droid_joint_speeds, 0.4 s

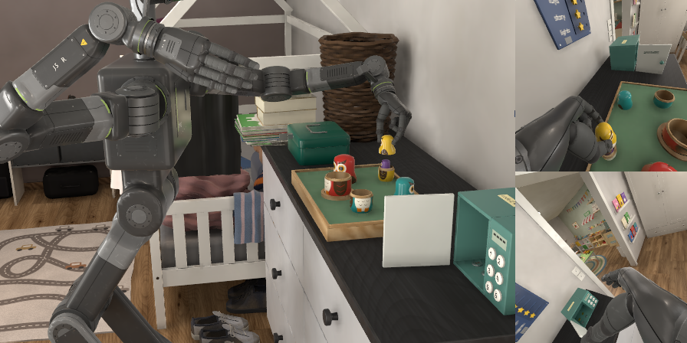R joints 87 129 -41 122 106 -58 93, 265 -479 491, 79 48 -38, 49 -87 -9, 96, tips 15 -12 123, 21 106 124, 4 106 125, -13 107 122, -28 104 102. L joints 75 33 -58 50 101 -74 -18, 611 201 158, -26 -34 -90, -80 60 0, 17, tips 15 -24 124, 15 -66 125, 6 -45 63, -10 -42 56, -22 -42 51. Torso joints 365. Camera 386 -1653 675, -7 95 -31, 100 7 -3

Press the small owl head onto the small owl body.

[0.00, 0.00, 0.00, 0.00, 0.00, 0.00, 0.00, 0.00, 0.000, 0.000, 0.000, 0.000, 0.000, 0.000, 0.000, 0.000, 0.000, 0.000, 0.000, 0.000, 0.000, 0.000, 0.000, 0.00, -0.08, 0.02, -0.21, 0.04, -0.09, -0.27, 0.98, 0.000, 0.000, 0.000, 0.000, 0.000, 0.000, 0.000, 0.000, 0.000, 0.000, 0.000, 0.000, 0.000, 0.000, 0.000, 0.000]
